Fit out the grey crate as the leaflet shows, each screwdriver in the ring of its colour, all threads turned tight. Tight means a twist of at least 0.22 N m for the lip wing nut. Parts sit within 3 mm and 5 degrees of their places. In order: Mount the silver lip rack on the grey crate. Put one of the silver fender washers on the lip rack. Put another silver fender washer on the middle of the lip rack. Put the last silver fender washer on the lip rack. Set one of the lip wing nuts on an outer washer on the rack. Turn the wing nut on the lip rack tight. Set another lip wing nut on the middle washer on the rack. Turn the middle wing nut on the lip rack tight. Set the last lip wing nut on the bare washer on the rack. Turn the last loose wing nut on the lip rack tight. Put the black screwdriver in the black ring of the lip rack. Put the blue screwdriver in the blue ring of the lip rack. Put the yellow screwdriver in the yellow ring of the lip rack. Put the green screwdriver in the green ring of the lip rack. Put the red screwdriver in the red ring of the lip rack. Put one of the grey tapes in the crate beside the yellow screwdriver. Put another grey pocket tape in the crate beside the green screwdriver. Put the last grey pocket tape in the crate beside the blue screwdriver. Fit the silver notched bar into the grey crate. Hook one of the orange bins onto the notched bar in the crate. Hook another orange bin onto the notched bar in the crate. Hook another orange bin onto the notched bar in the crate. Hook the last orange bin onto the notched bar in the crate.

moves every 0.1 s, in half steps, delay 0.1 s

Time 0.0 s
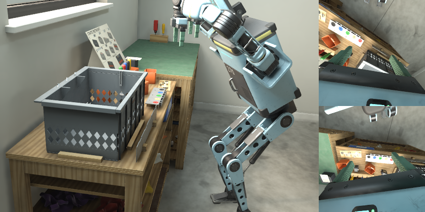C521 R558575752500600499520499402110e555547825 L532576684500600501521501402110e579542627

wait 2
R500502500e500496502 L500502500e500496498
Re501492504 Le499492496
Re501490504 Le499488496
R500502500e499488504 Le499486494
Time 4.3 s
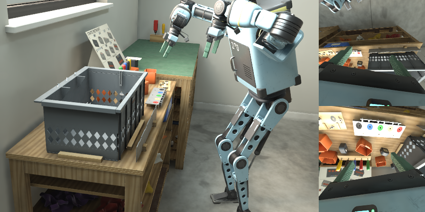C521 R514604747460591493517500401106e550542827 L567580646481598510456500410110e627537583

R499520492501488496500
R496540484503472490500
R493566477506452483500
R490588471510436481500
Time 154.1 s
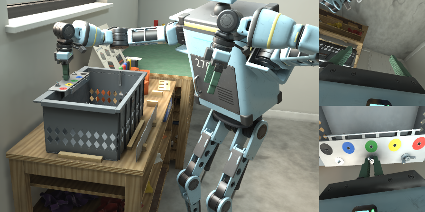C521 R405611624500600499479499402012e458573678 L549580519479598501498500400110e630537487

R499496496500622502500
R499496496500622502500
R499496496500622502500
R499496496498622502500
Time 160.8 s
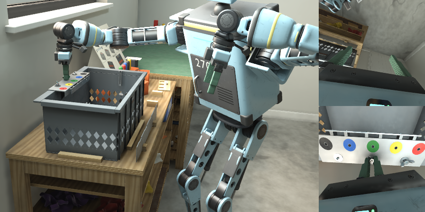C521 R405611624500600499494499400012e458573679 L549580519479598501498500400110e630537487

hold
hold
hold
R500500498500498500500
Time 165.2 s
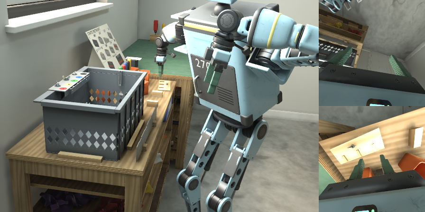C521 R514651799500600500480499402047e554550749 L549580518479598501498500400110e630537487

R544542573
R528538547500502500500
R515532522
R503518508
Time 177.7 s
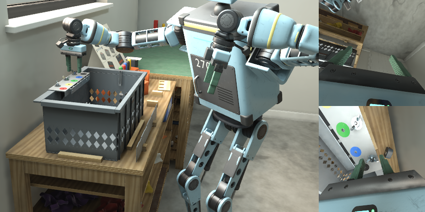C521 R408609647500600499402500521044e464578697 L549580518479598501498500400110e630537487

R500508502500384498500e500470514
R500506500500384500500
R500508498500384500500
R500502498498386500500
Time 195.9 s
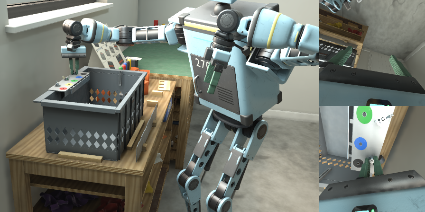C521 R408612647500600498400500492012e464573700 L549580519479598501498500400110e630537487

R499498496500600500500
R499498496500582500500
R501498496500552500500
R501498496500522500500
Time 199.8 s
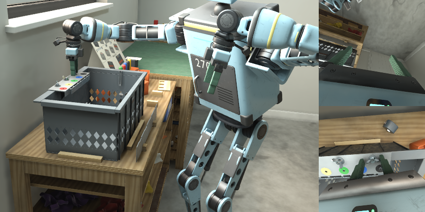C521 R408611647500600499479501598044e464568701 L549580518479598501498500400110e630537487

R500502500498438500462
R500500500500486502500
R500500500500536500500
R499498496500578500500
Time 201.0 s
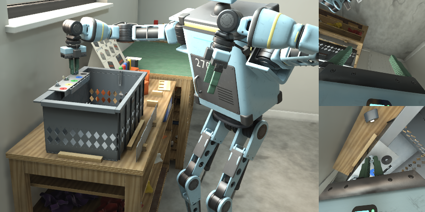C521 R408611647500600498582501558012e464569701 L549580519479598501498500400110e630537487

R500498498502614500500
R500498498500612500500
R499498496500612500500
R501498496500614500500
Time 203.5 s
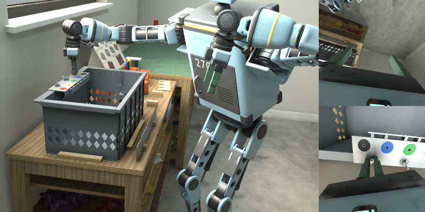C521 R408612647500600499516499401013e464572700 L549580519479598501498500400110e630537487

R500500500500516500500
R500500500500518500500
R502500498500518500500
R502500498500518500500
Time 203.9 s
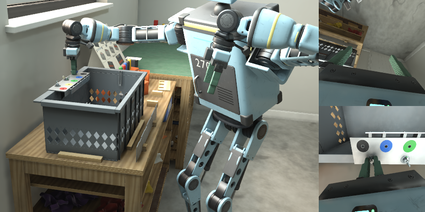C521 R408612647500600499504499400012e464572700 L549580518479598501498500400110e630537487

R500500498500516500500
R500500498500514500500
R500500500500514500500
hold
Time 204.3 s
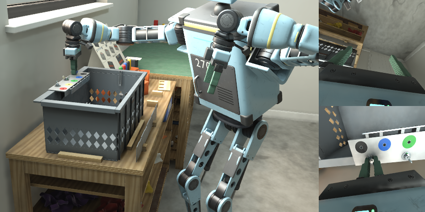C521 R408612647500600499494499400012e464572700 L549580519479598501498500400110e630537487

hold
R500500498500502500532
hold
hold
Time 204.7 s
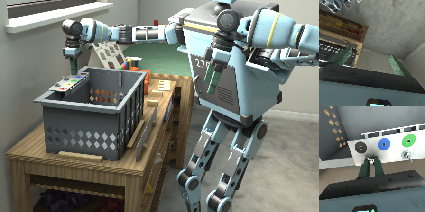C521 R408612647500600499493499400029e464572700 L549580518479598501498500400110e630537487

hold
hold
hold
R500496502
R502476502
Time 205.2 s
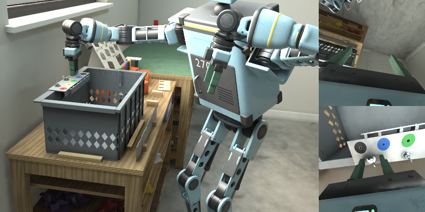C521 R408611647500600499492499400044e464572700 L549580518479598501498500400110e630537487

R503454510e501478508
R515450538500504502500
R526462575501510504496
R538482606501516504500
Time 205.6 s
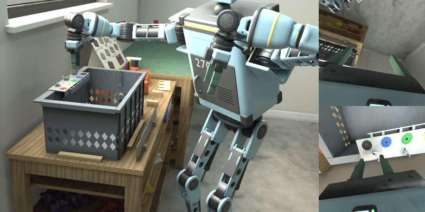C521 R411602655499600499489499401041e467567707 L549580518479598501498500400110e630537487

R544496621501522506500
R545508627501526508500
R547514629501528510500
R547514627503528510500
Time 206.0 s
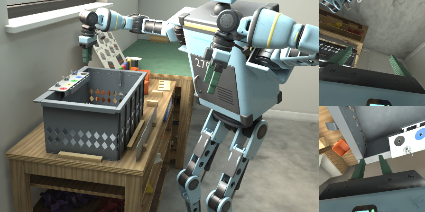C521 R420604682492600501471498404040e485556730 L549580519479598501498500400110e630537487

R547516631505530507500e599430566
R545518629503530508500e595440550
R545520631503530508500e594446540
R547518631505528507500e586452529
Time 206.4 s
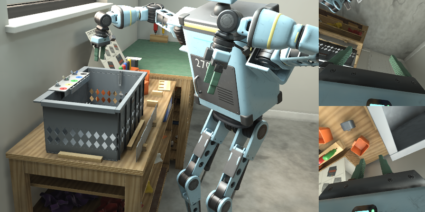C521 R430607710487599506450498413040e506542742 L549579518479598501498500400110e630537487

R549522629507528507500
R547522629507528507500
R547520631507530507500
R547520631507530507500
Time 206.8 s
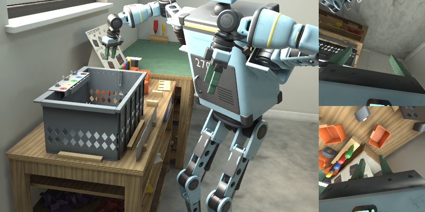C521 R440612738484598514433499426040e522535746 L549580518479598501498500400110e630537487

R547520627507528507500e549494508
R547520629509528505500e543502507
R549522629509528505500
R549524629509528505500
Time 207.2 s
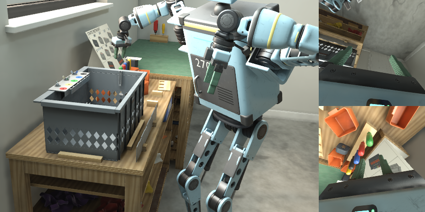C521 R450617766483596523419499442040e531534747 L549580518479598501498500400110e630537487

R548526625509526505500
R548536611506520503500
R543546587504512501500
R529548555504506501500
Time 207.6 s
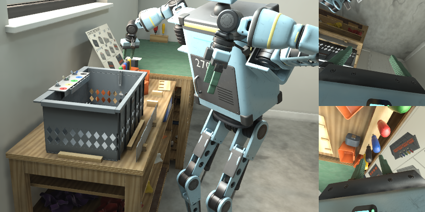C521 R460625790485594529411499455040e533539748 L549580518479598501498500400110e630537487

R511540525
R503524506
hold
hold
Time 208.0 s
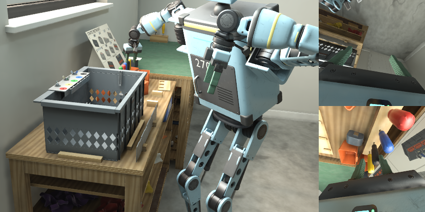C521 R462631793484594530411499455040e532541749 L549580518479598501498500400110e630537487

hold
R488518504
R477536509498500502500
R475546511499500504500
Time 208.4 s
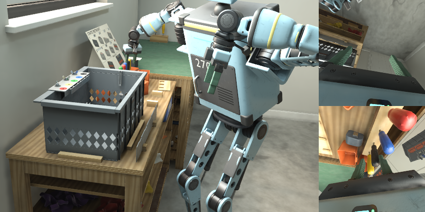C521 R459634794484594530411499455040e529544749 L549580518479598501498500400110e630537487

R483546512
R489540511
R493532509
R497518506
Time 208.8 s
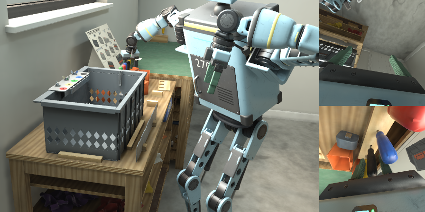C521 R456643797483594530411498455040e524550749 L549580518479598501498500400110e630537487

R500506502
hold
R500500500500500500472
hold
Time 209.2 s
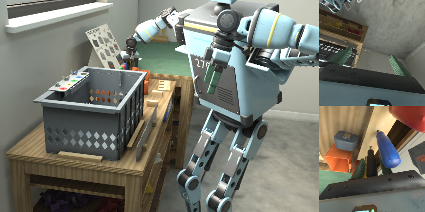C521 R456644797482594530410497456032e524551749 L549580518479598501498500400110e630537487

hold
hold
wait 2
R502470500
R500436500e527474503
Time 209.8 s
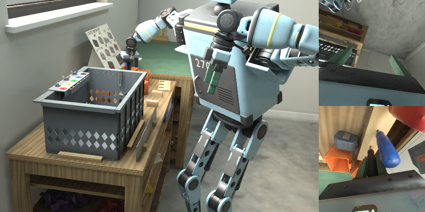C521 R456643797482594530411497455025e525550749 L549580518479598501498500400110e630537487

R500410500
R500400500
R499384496
R499374490
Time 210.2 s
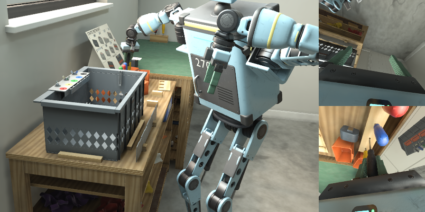C521 R457624797483594530411498455025e532541749 L549580518479598501498500400110e630537487

R500376470500498500500
R503384445500494500500
R505414411500488500500
R503446383498482500500
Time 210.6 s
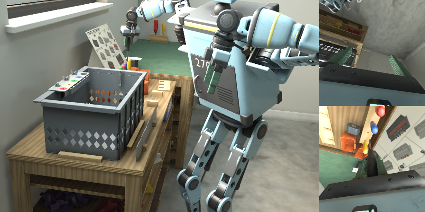C521 R457598788482594530412498453025e540528745 L549580519479598501498500400110e630537487

R497468369498476500500e536470485
R495480364498474500500e525478487
R490484362498472498500e511482489
R484484363498472498500e495484493
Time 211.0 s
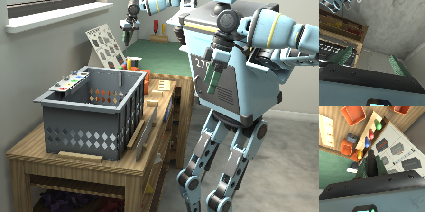C521 R457591760477594526422498438025e545521742 L549580518479598501498500400110e630537487

R478486362498472500500e483508506
R474486360498472500500e467522512
R466486363498472500500e448516507
R463486366498472498500e429506499
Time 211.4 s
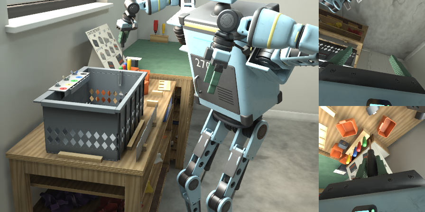C521 R452587731472594521436498423025e539523743 L549580518479598501498500400110e630537487

R457484366500472498500e415506497
R453482371500472500500e406500488
R449484371500472500500e395506481
R446486376498472500500
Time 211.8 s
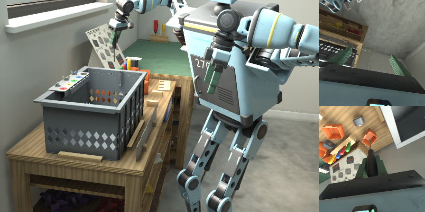C521 R443583702469594515454499411025e518524741 L549580518479598501498500400110e630537487

R448490392498476500500
R452492405500480500500
R455492415500482502500
R463494434500486502500
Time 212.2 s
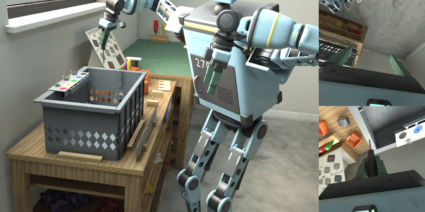C521 R433581680468594509469499405025e496535735 L549580518479598501498500400110e630537487

R472494451500490500500
R475496461500492500500e464508474
R477496463498492500500e482458470
R477494459500492502500e489432465
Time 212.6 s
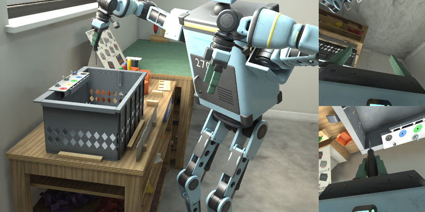C521 R427580670468594507476499403025e487536728 L549580519479598501498500400110e630537487

R474496453500492502500e488424455
R462508436500490500500e477422434
R452514427498488500500e468438423
R465524444
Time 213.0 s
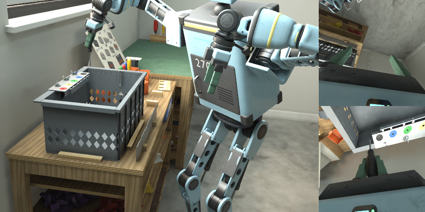C521 R420580658467594505482499402025e482521715 L549580519479598501498500400110e630537487

R482526472
R495516493
hold
hold
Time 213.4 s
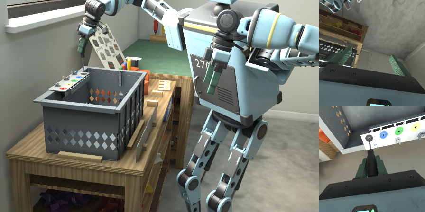C521 R416585653467594504484499401025e479520711 L549580519479598501498500400110e630537487

hold
hold
R498504502
R499508504498498502500
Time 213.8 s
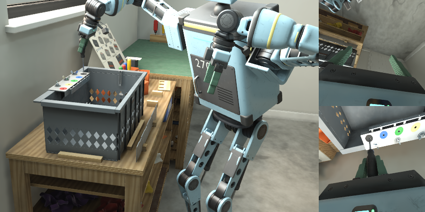C521 R416585653467594504484499401025e479520711 L549580518479598501498500400110e630537487

R498510502
R500510500
R500512500
R500512500
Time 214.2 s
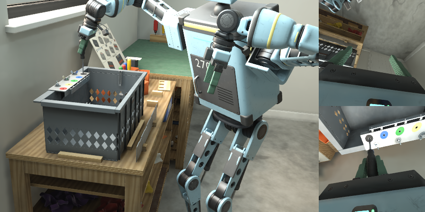C521 R416587653466594503485498401025e479522712 L549580518479598501498500400110e630537487

R500512500
R500512500
hold
R500502500500500502500
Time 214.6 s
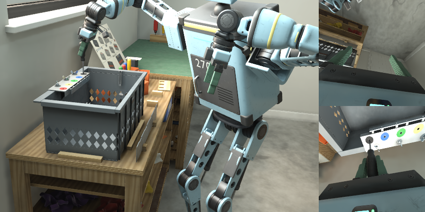C521 R416589653466594503485498401025e479522712 L549580518479598501498500400110e630537487

hold
hold
R498522500
R498544500
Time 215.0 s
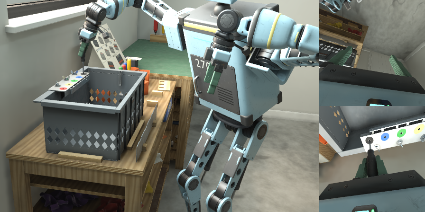C521 R416590653466594503485498401025e478523712 L549580518479598501498500400110e630537487

R498558500
R498558498
R498552498
R498538498500500502515
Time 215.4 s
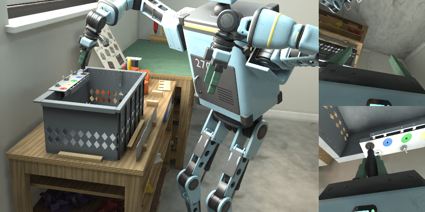C521 R416601653466594503485498401025e476525711 L549580518479598501498500400110e630537487

R498520498
hold
hold
hold
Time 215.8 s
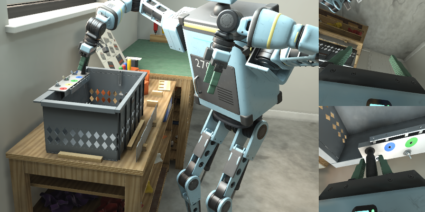C521 R415606653465594504485498401040e475526710 L549580518479598501498500400110e630537487

hold
hold
hold
R508472499
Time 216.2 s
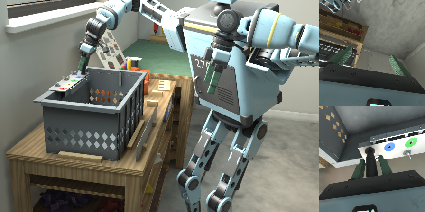C521 R416606653465594503485498401040e475526710 L549580518479598501498500400110e630537487

R516442500
R519416504
R518406512500502498500
R517410538500506498500
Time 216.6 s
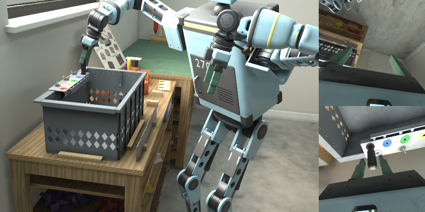C521 R419592653465594503485498401040e480523714 L549580518479598501498500400110e630537487

R519428566500510500500
R519464572500512500500e530550563
R517494566502514500500e519566554
R516510560502514500500e518560542
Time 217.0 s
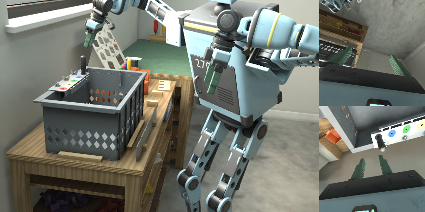C521 R423580666465594505478497402040e487532727 L549580519479598501498500400110e630537487

R515512557502512500500e529528535
R518514562502514500500e546482528
R522520574502518500500e563440520
R523524584500520498500e571434517
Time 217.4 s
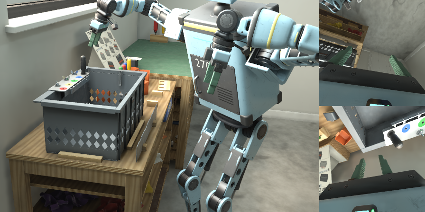C521 R426583678466594509469498405040e496530733 L549580518479598501498500400110e630537487

R526530593500522498500e569450517
R530538607500524500500e570474523
R536542622500528500500e574482523
R539544628502530498500
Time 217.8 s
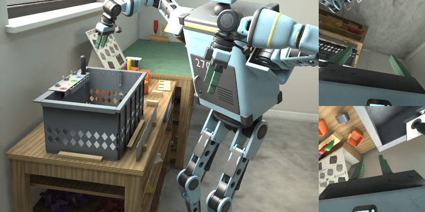C521 R432590699469594514453498412040e512522738 L549580518479598501498500400110e630537487

R538544626502530498500
R536544626502530500500
R537544628502530500500
R536544624500530498500
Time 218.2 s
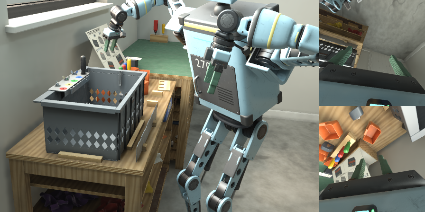C521 R440600727473594522435499424040e523519740 L549580518479598501498500400110e630537487

R538544626500532498500
R538544624502530500500
R538544622502528500500
R538550620502526498500
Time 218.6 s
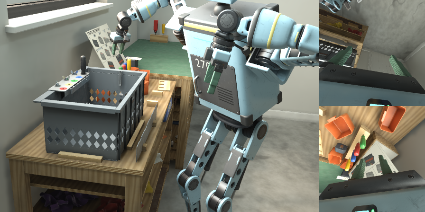C521 R448610754479594527419499441040e528521741 L549580518479598501498500400110e630537487

R536558610500524498500
R534568590500518500500
R526570561502510500500
R514558532502504500500
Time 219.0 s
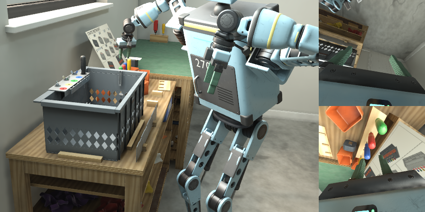C521 R455623776485594529411500454040e525528744 L549580519479598501498500400110e630537487

R505540511
R502520502
hold
R500500500
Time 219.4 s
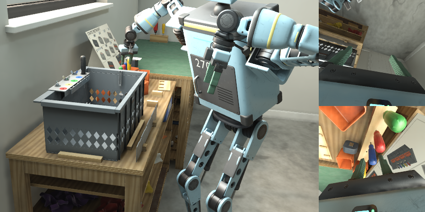C521 R456630779485594530411500455040e524531745 L549580518479598501498500400110e630537487

hold
R498508502
R495526507
R492544513502500502500
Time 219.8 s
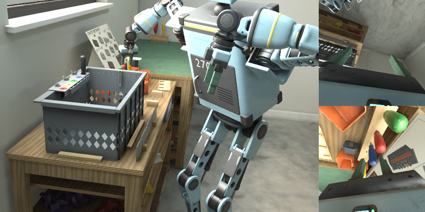C521 R456633779485594530411500455040e522532745 L549580518479598501498500400110e630537487

R490550515
R490546515
R492540513
R495530511500498500500
